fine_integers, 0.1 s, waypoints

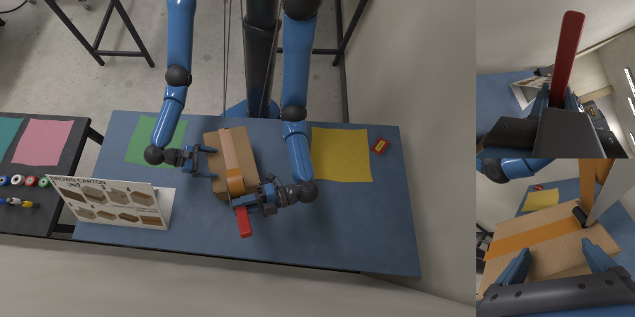R 561 123 212, -42 74 -53, 87 49 0, 94. L 684 300 339, 64 -77 0, -45 -38 81, 26. Base. Camera 755 391 1067, -28 -21 -94, -47 88 -6
56122,12318,21170,-11050,-18998,-6098,9369,68437,30015,33904,16669,531,10312,2630,0,0,0

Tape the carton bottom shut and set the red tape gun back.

56077,12354,20551,-11199,-19032,-5968,9369,69955,31260,33274,16660,733,10106,32,11,-27,1
